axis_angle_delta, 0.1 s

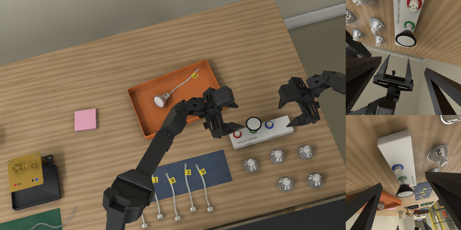R 458 -157 89, -3 58 -81, -100 -3 1, 66. L 472 -11 147, -4 -78 -62, 100 -5 -1, 66. Camera -103 160 1427, 44 1 -90, -23 -97 -13

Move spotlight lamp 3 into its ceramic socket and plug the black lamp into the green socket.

right position: -0.1 -0.5 0.8; rotation: -0.38 0.78 0.50 0.4
left position: 0.0 0.7 0.9; rotation: 0.44 -0.13 -0.89 0.2; gripper: 6.6
